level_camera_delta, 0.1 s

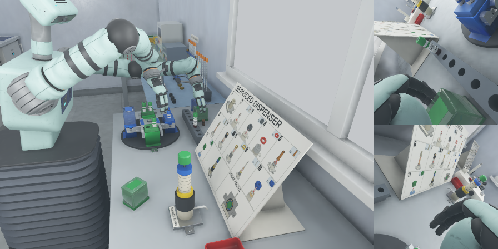R -100 395 924, 0 100 0, 43 0 -90, 37, tips 12 14 104, 18 65 105, 3 64 105. L 61 485 1125, 16 99 4, -25 0 97, 40, tips 13 -14 104, 18 -67 105, 4 -67 105. Base. Camera 544, 0 45 89, 100 1 0

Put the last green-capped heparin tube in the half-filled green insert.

R540496517500465500501t500499500i500500500m500500500 L500474500500500500485t503465488i500526493m500516496 B500500500
